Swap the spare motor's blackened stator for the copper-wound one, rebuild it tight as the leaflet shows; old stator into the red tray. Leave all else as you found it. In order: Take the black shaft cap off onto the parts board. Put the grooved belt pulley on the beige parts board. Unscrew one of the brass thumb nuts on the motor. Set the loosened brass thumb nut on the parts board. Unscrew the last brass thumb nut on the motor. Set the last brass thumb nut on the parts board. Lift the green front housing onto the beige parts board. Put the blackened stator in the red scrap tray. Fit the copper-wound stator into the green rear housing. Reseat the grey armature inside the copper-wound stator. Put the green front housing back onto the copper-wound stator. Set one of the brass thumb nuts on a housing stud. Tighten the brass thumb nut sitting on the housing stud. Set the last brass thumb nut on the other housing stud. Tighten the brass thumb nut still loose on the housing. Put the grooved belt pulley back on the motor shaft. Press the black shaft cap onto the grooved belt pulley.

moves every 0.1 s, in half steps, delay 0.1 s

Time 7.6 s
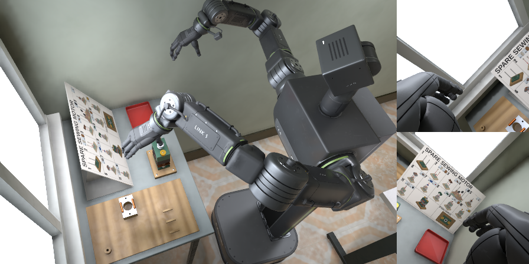C556 R504698467500600500403500474081t513490603i518589604m503590605r489590602l476588586e584687507 L476688360500600500597500526080t513510603i518411604m503410605r489410602l476412586e554638313

R504446499e500448500 L503448497e497450503
R504446499e500448500 L503448497e497450503
R504446499e500448500 L503446497e497450503
R503446497e499448499 L504446499e497448503
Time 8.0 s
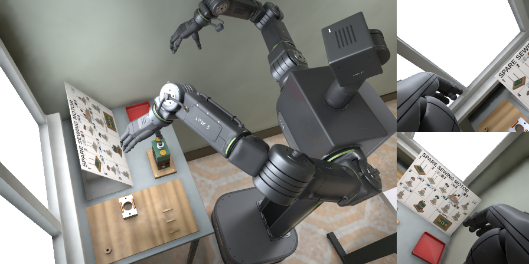C556 R504689467500600500403500474081t513490603i518589604m503590605r489590602l476588586e584678507 L476680360500600500597500526080t513510603i518411604m503410605r489410602l476412586e554629313

R503444497e499446499 L504444499e497446503
R503444497e500444500 L504444499e497446503
R504448499e501444501 L504446499e497448503
R504456499e504448501 L503456497e497452503
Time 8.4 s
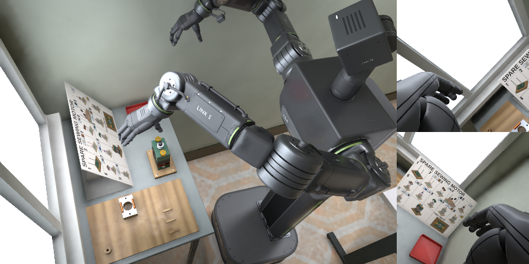C556 R504681467500600500403500474081t513490603i518589604m503590605r489590602l476588586e584671507 L476672360500600500597500526080t513510603i518411604m503410605r489410602l476412586e554623313

R504466499e504458501 L503466497e496462501
R504478499e503472500 Le497476503
L503488500
hold
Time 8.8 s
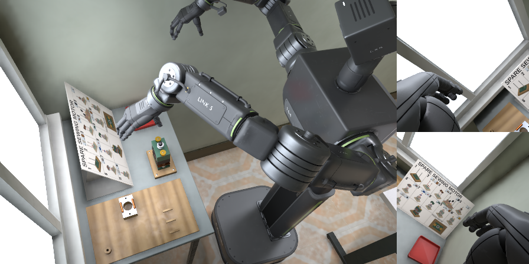C556 R504675467500600500403500474081t513490603i518589604m503590605r489590602l476588586e585664507 L476666360500600500597500526080t513510603i518411604m503410605r489410602l476412586e554615313

R501496499
hold
hold
hold
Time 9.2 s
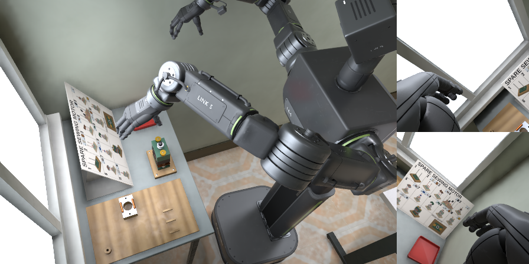C556 R504675467500600500403500474081t513490603i518589604m503590605r489590602l476588586e585664507 L476666361500600500597500526080t513510603i518411604m503410605r489410602l476412586e554615313

hold
R504504501500502500500
R503516508501506499500
R502536521503512497500e510520498
R500560531504518496500e517534497
R502584538506524494500e518548493
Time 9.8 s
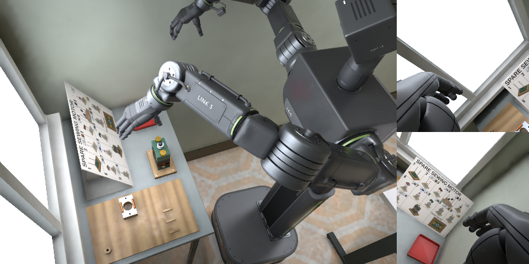C556 R504678468501600500403501477081t513490603i518589604m503590605r489590602l476588586e586665507 L476666360500600500597500526080t513510603i518411604m503410605r489410602l476412586e554615313

R506608540507528493500e523558488
R510628532508528491500e527574484
R513646518507528490500e527584479
R516656496506524491500e520592469
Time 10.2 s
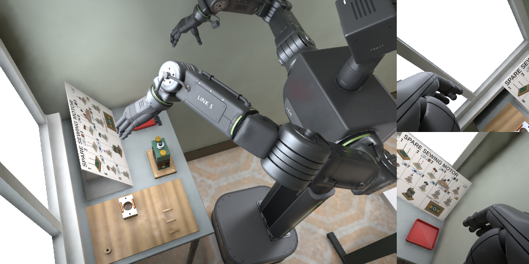C556 R504694475506600503401506491081t513490603i518589604m503590605r489590602l476588586e590674506 L476666361500600500597500526080t513510603i518411604m503410605r489410602l476412586e554615313

R517662469504518493500e514600460
R516658435501512496500e508604452
R515648405e499606443
R513632378499498501500e492602436
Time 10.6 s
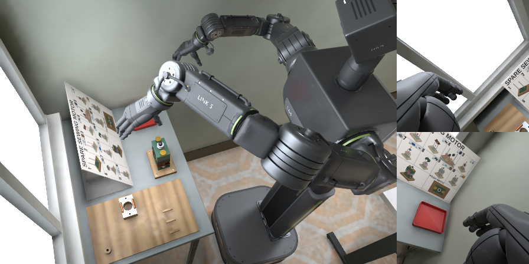C556 R507724471511599505401511504081t513490603i518589604m503590605r489590602l476588586e593694497 L476666361500600500597500526080t513510603i518411604m503410605r489410602l476412586e554615313

R510610358497492506500e485596432
R507586347494488509500e481586431
R507562347493486513500
R506542357493484513500
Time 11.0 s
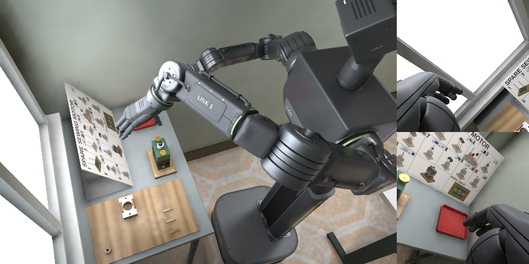C556 R508741452509600504400509501081t513490603i518589604m503590605r489590602l476588586e591706489 L476666360500600500597500526080t513510603i518411604m503410605r489410602l476412586e554615313

R507524375493486513500 L504500499
R508512401493488510500e480534461
R506504433496492507500
R505502463 L504498499
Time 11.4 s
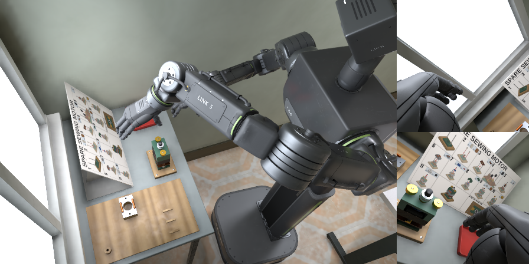C556 R508747429501600501400501493081t513490603i518589604m503590605r489590602l476588586e587716479 L476666360500600500597500526080t513510603i518411604m503410605r489410602l476412586e554615313

hold
hold
hold
hold
